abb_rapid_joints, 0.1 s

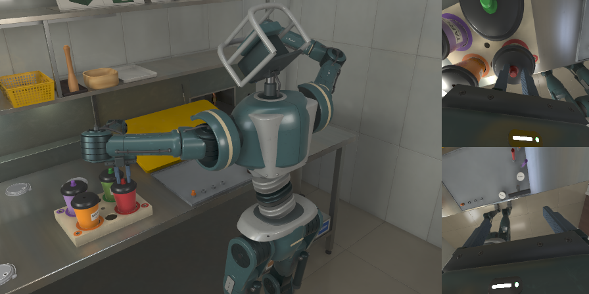R joints 130 62 -100 98 -67 113 -141, 401 -338 434, 0 0 -100, 0 -100 0, 110. L joints 103 67 -115 105 92 -76 8, 434 347 163, 1 0 -100, -49 -87 0, 26. Torso joints 491. Base. Camera -814 840 902, 72 -55 -43, -61 -79 -2
T_ROB_R: MoveAbsJ [130.3,62.2,-99.9,97.7,-67.1,112.9,-141.4], vmax, fine, tool0;
T_ROB_R: g_MoveTo 110.0;
T_ROB_L: MoveAbsJ [103.3,66.8,-114.8,105.0,91.7,-76.1,7.9], vmax, fine, tool0;
T_ROB_L: g_MoveTo 25.8;
Set_torso [491.2];
Set_base [0.0,0.0,0.0];

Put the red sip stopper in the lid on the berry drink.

T_ROB_R: MoveAbsJ [130.4,62.3,-99.8,97.8,-67.1,112.9,-141.5], vmax, fine, tool0;
T_ROB_L: MoveAbsJ [104.5,67.2,-113.9,105.6,92.4,-78.1,7.9], vmax, fine, tool0;
T_ROB_L: g_MoveTo 25.9;
Set_base [0.1,-0.1,0.0];
